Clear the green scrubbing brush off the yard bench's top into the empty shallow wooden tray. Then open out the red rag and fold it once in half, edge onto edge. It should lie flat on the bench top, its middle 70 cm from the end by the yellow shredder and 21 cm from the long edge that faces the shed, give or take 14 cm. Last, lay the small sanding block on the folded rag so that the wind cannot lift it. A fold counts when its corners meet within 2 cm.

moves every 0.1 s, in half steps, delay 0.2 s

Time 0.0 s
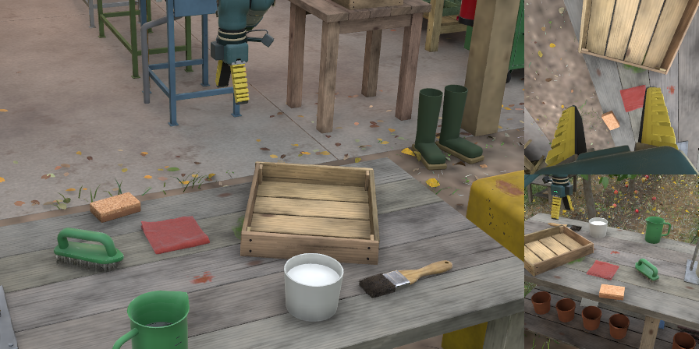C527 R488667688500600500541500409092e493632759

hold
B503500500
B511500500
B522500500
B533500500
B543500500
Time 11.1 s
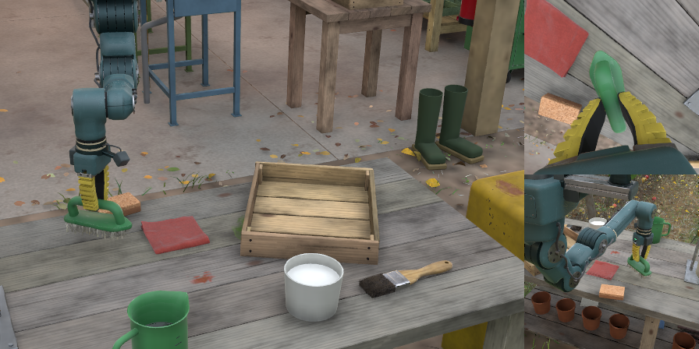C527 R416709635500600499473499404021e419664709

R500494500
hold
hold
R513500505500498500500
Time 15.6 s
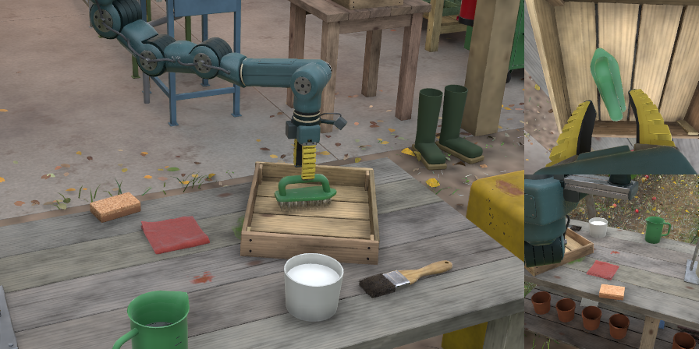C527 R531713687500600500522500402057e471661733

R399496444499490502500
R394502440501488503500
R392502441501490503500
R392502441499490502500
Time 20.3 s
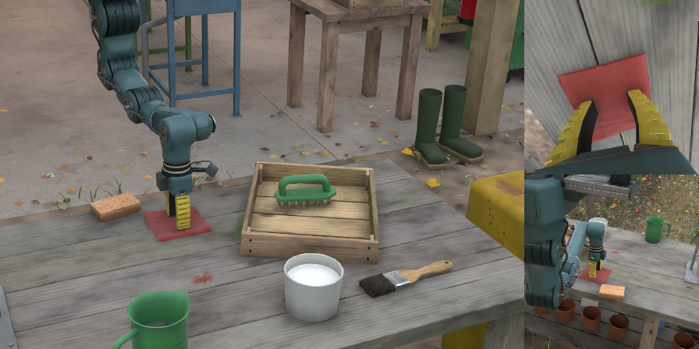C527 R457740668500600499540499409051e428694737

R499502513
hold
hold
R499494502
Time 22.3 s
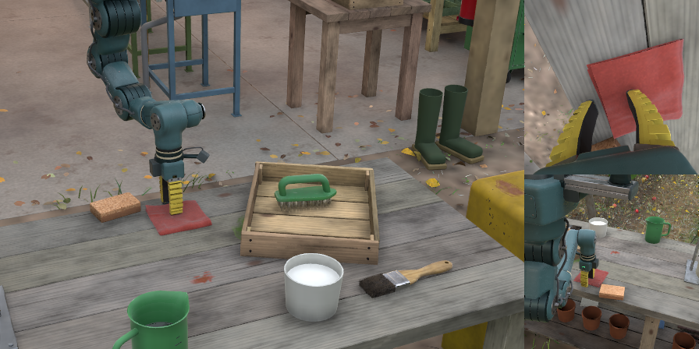C527 R451740682500600500540500408046e421697748

R503502493500500500487
R504502491
R504502491502500501490
R504502491502500501490
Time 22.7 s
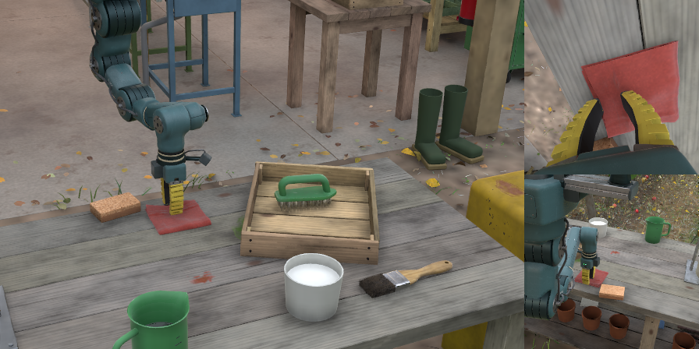C527 R452740681499600502540502408028e422697746

R506502490502500501490
R505502491502500501491
R504502491502500501493
R504502491502500501494
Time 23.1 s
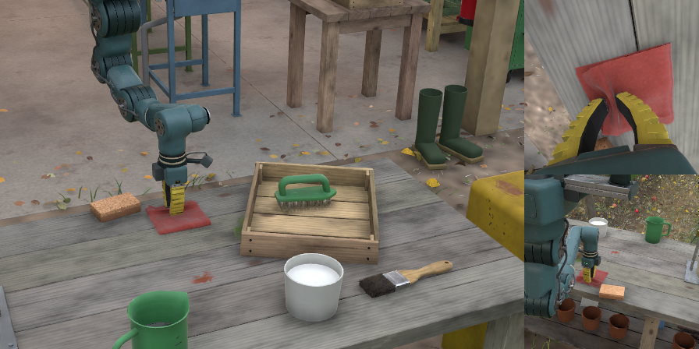C527 R453740679499600503540504408011e424696744

R504502491502500501500
R503502493
hold
R500500500
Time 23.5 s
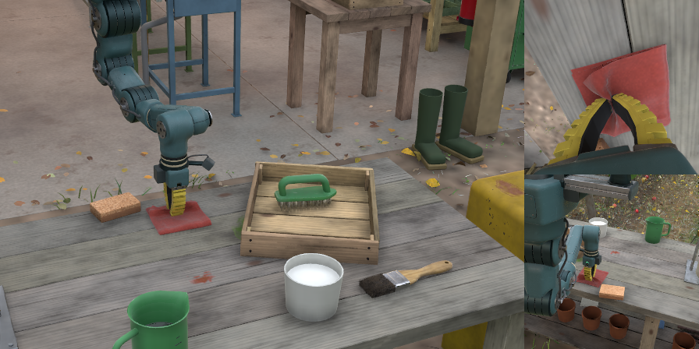C527 R454740677498600505540505408004e425696741

R500496500
R501482498
R503466493
R507454481
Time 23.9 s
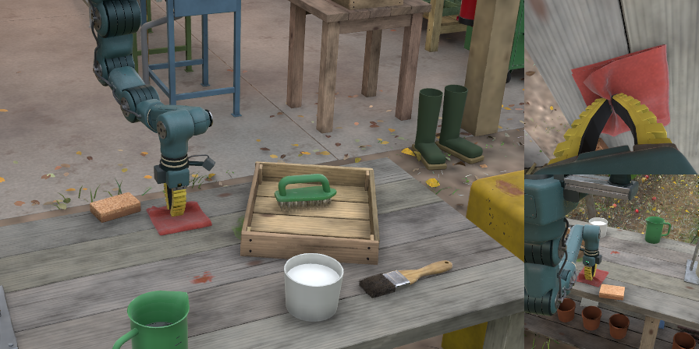C527 R454740677498600505540505408003e426695741

R512452475
R509470482
R502490494
Re498458506
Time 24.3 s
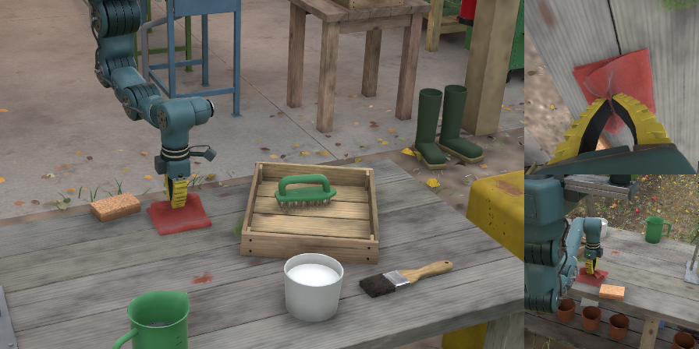C527 R456730673498600504540505408003e428691737

Re498458506
hold
hold
hold
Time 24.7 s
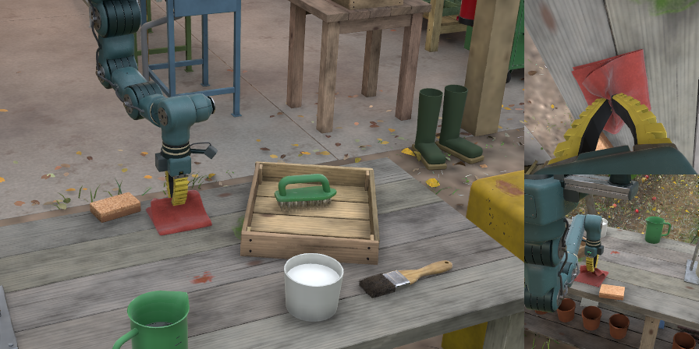C527 R455730672498600505540505408003e428691737

R506488490507500503500
R510476478512500507500
R518466458516500508500
R521466450521500508500
R526470437517500506500
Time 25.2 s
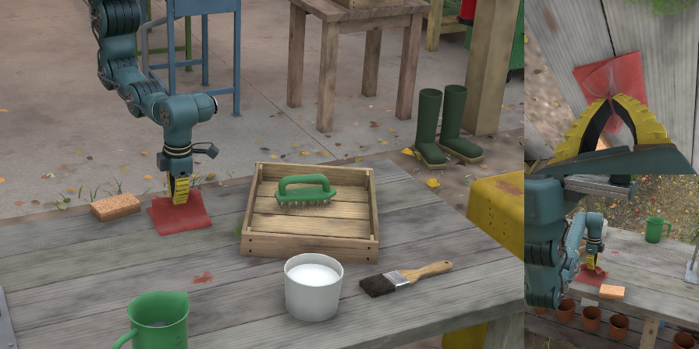C527 R457727669495599511540512409003e433683729

R530480428511500504500
R532494427502500501500
R533506425494500498500
R531524430487500495500
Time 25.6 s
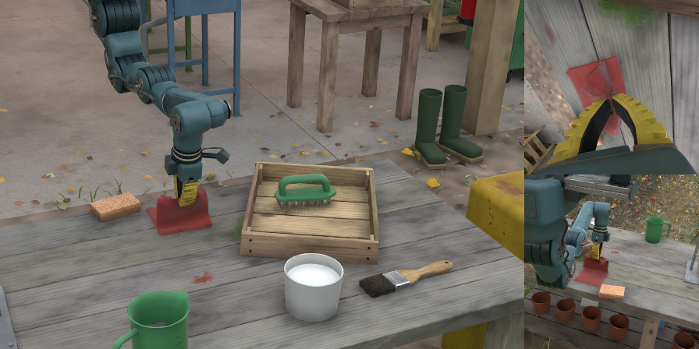C527 R463722655490597523539525411003e443667711

R530538434479500492500
R522550448476500489500
R518552460478500490503
R511550470481500493500
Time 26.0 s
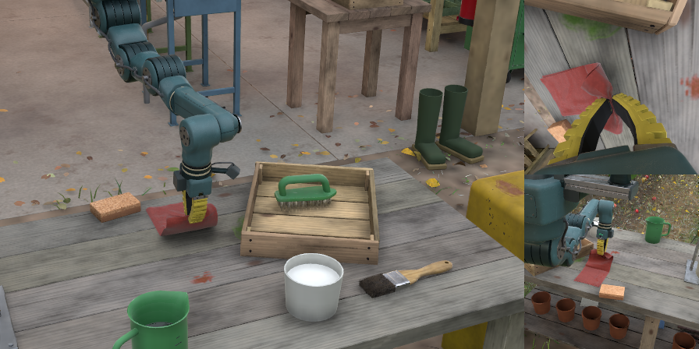C527 R469728642494599514539515409003e447663704

R511542476483500494513
R509530482485500494500
R509516482487500495513
R512502475486500492500
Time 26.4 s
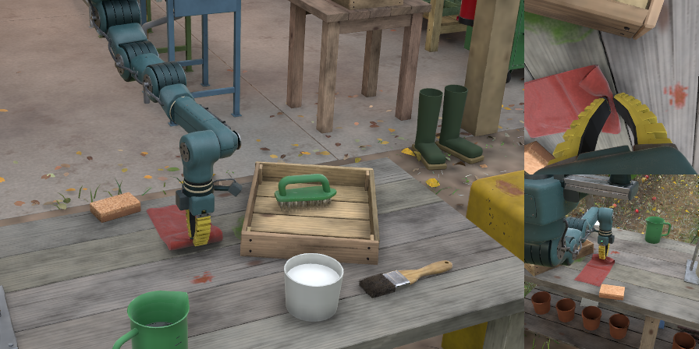C527 R471737636499600502540502408018e446668704

R514498469482500491500
R514496465478500490500e492528510
R517494462476500489500
R516494465480500490500
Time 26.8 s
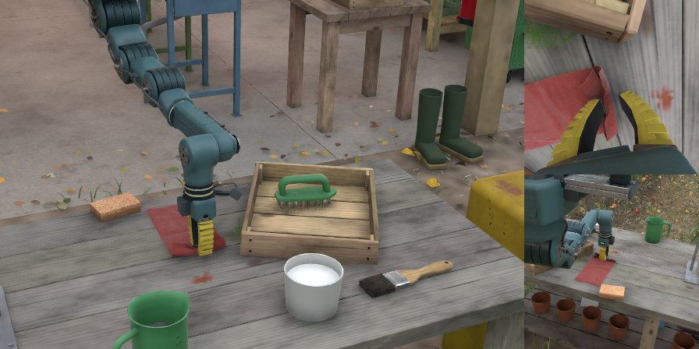C527 R474738630504599490540489409028e446671706

R513494473484500492500
R506498485
R501500496496500499500
R501500498
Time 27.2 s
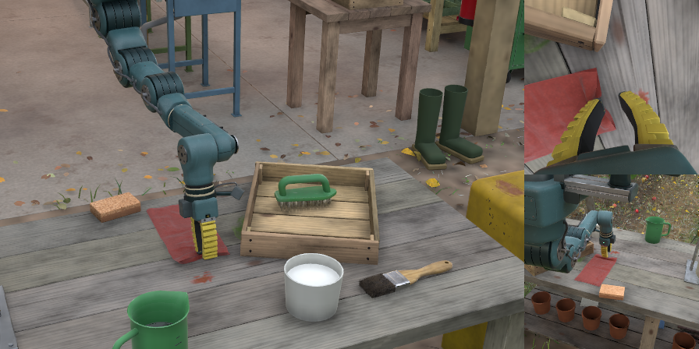C527 R477737624511597477538475411028e445674707

hold
R500500500
R499490502
R499476504500498500500
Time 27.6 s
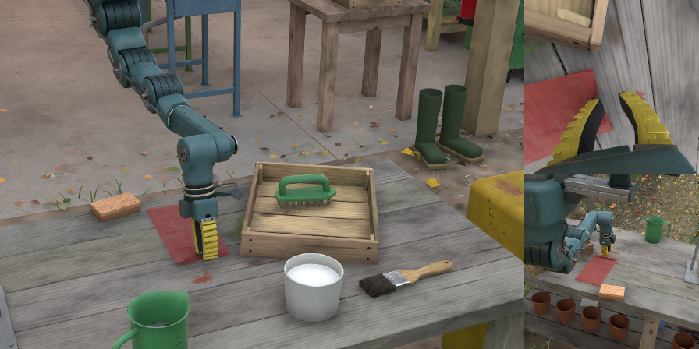C527 R477737623511597476538474411028e445674707

R499466515501488503500
R495460530502474505503
R493470553503454508500
R488482570505438510504
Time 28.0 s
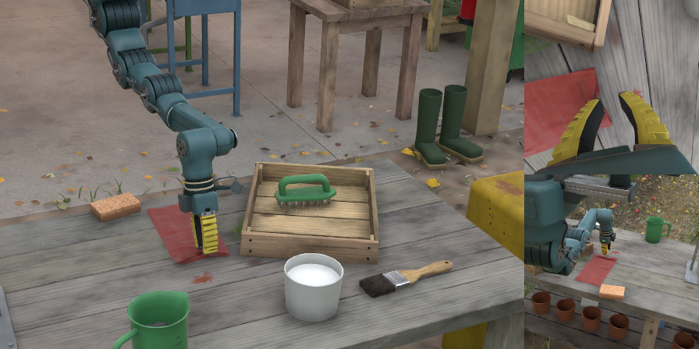C527 R477731625511597477544475414028e443675710

R488490581506430513500
R487490583506428513500
R487492585505426515500
R487492585505426515505
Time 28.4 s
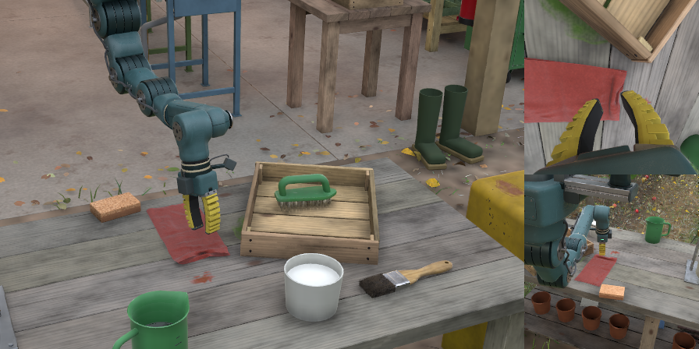C527 R474727641512598485579481442035e439683719

R489494586508426514500
R487492583508426514500
R486492580508428514500
R488494577506434513500
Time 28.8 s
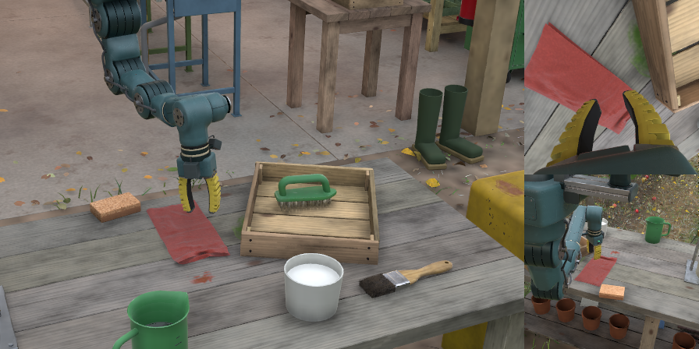C527 R471725659508599494599491492041e436688729

R492496561505448510500
R492496542503464508503
R496498522502480505500
hold
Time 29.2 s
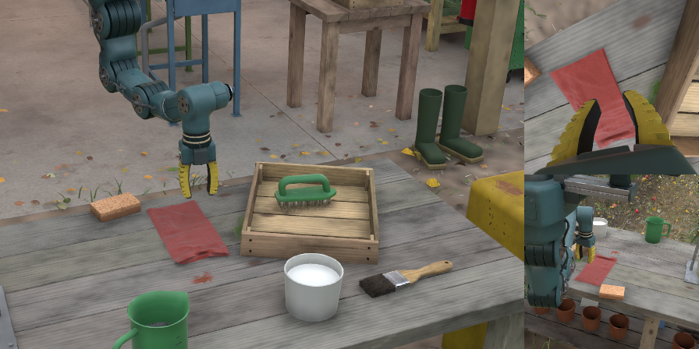C527 R469723673502600499594499534041e434690736

R502500501502498501500
hold
R500500500
hold
